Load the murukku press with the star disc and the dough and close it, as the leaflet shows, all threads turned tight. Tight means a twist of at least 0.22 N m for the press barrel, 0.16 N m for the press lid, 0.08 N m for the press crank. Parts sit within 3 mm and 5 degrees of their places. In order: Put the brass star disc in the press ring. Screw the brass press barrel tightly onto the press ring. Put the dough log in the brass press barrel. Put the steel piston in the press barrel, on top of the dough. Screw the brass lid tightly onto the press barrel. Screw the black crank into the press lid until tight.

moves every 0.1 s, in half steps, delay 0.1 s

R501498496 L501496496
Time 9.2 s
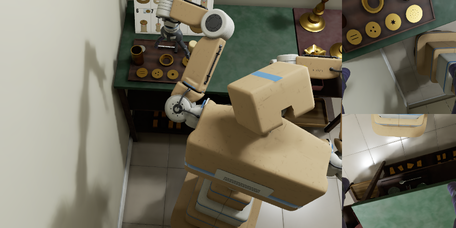C564 R597796412500600500407500537126t500426646i500574647e642705387 L501783467500600500593500463126t500575646i500426647e539702428

B500500502
B501499506
B503499512
B504498519
B505498526
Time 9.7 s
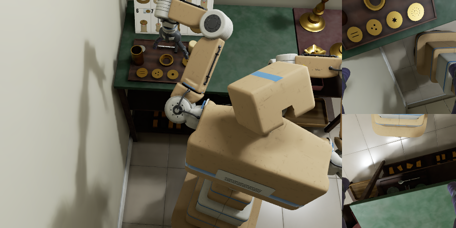C564 R596796413500600500406500535126t500426646i500574647e642705388 L499783465500600500594500465126t500575646i500426647e538702428

B506497533
B508496538
B509496543
B510496550
L502498498 B511495555
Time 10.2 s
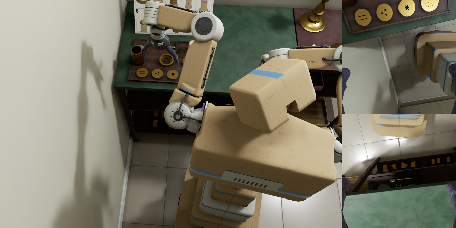C564 R590796419500600500402500522126t500426646i500574647e639705399 L487783457500600500598500478126t500575646i500426647e531702426

B512494560
B513494564
B514494569
B515494573
B516494576
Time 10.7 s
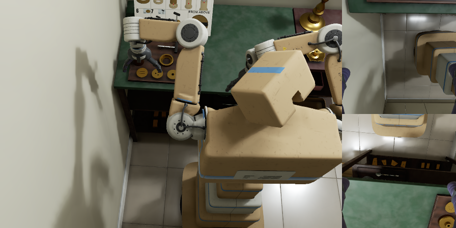C564 R577796426500600500400500498126t500426646i500574647e630705418 L468783440500600500600500502126t500575646i500426647e519702420

B516493579
B517493581
B517493584
B517493585
B518493587
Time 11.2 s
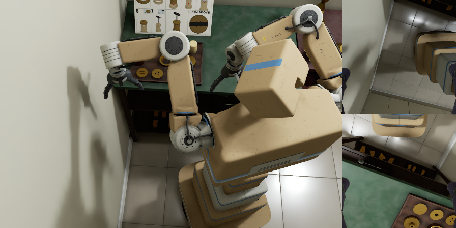C564 R559796431500600500405500469126t500426646i500574647e612705438 L451783412500600500595500531126t500575646i500426647e505702408

B518493588
B518493587
B518492587
B517492585
B517493585
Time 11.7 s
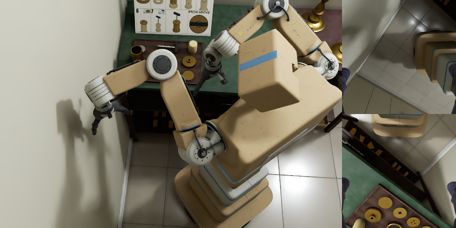C564 R539796431500600500420500441126t500426646i500574647e587705454 L442783378500600500580500559126t500575646i500426647e495702392

B518493586
B517493583
B516493579
B516494577
B515494574
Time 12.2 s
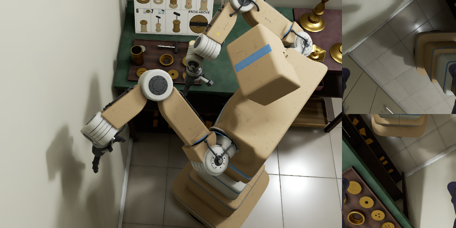C564 R521796424500600500441500419126t500426646i500574647e560705461 L445783345500600500559500581126t500575646i500426647e491702374

B514494567
B513494565
B512495561
B511495555
B510495550
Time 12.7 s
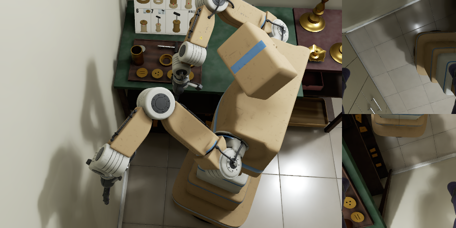C564 R509796415500600500462500407126t500426646i500574647e537705460 L454783320500600500538500593126t500575646i500426647e492702359

B509496543
B508497538
B507497532
B505497526
B504498519
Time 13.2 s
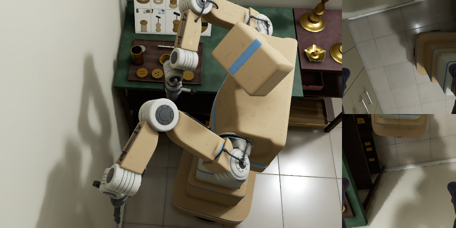C564 R503796409500600500476500403126t500426646i500574647e523705457 L462783307500600500524500597126t500575646i500426647e494702350

B502499513
hold
hold
hold
hold
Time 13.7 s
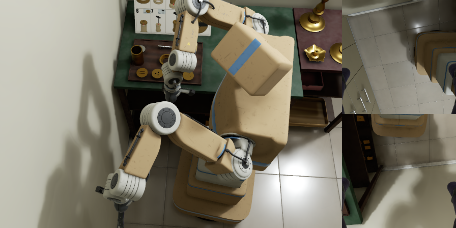C564 R502796407500600500479500402126t500426646i500574647e520705456 L464783304500600500521500598126t500575646i500426647e495702347

R503502520t500502500i500498500
R503508536500496500500t500512500i500488500
R504510544502482502500
R504510544504464501500t500510499i500490499
R503508542504448501500t500507499i500490499
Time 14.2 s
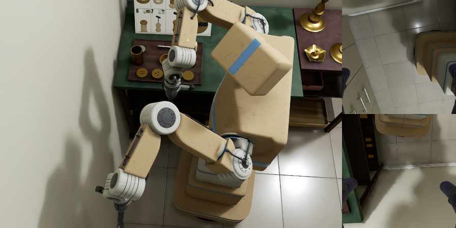C564 R502798414500600501488501401108t500437646i500562647e519705461 L464783304500600500521500598126t500575646i500426647e495702347

R504508544506440501500t500506500i500489500
R505512556506434501500t500505500i500488500
R505516566506434499500t500506500i500488500e508490533
R504518574508434499500t500507500i500495500
R504516574508436499500t500508500i500495500
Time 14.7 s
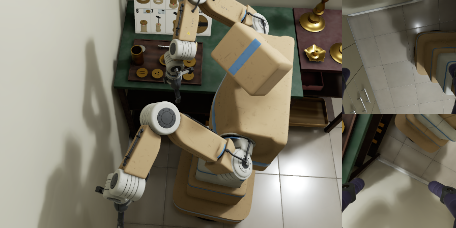C564 R502802428498600505543506410082t500447646i500546646e521703468 L464783304500600500521500598126t500575646i500426647e495702347

R505516572508434499500t500508500i500496500
R506518574510434497500t500501500i500499500
R504518574510434497500t500505500i500486499
R504518574510434497500t500501500i500498500e509500535
R504516574510434497500t500503500i500501500e510500533
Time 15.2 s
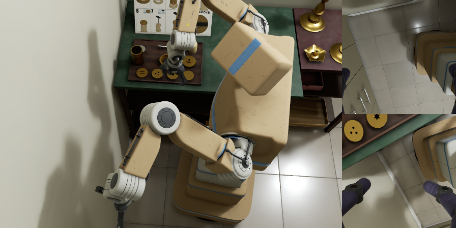C564 R503807448495599510586509450064t500456646i500537646e523702479 L464783304500600500521500598126t500575646i500426647e495702347

R503516572509436495500t500502500e506512544
R503516572509434495500e503526554
R503518570511434494500e502536560
R504516562511434492500e503534550
R505512552511436492500e503532542
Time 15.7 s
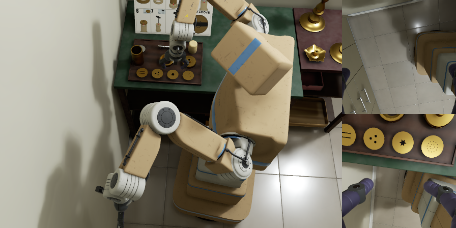C564 R503812466493599515600506508066t500458646i500541646e525706492 L464783304500600500521500598126t500575646i500426647e495702347

R504510548511444494500e505526536
R504512544509458495500
R503516536506476497500e504526528
R502518528e502534530
R504512516e500524518
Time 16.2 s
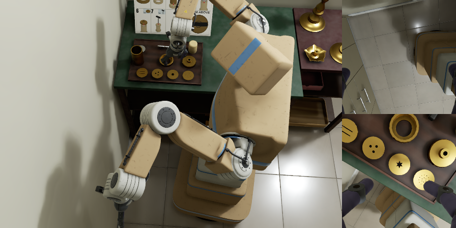C564 R503816478491598518590500544066t500458646i500541646e527713502 L464783304500600500521500598126t500575646i500426647e495702347

R503502506e499512504
hold
hold
hold
hold
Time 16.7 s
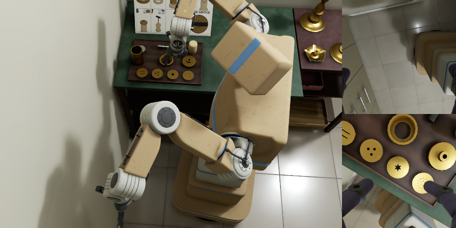C564 R503817479491598519590500544066t500458646i500541646e527716504 L464783304500600500521500598126t500575646i500426647e495702347

R504496499
R504494499
hold
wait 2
R501516504494500497500
R497536506487500494500e507544535
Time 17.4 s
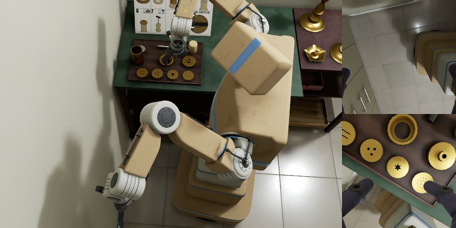C564 R503817479491598519590500544066t500458646i500541646e527716504 L464783304500600500521500598126t500575646i500426647e495702347

R495554509478500489500e512568549
R495564511474500487500e516570548
R497570510481500490500e508566531
R497570508489500495500e500568518
R500556502496500501500
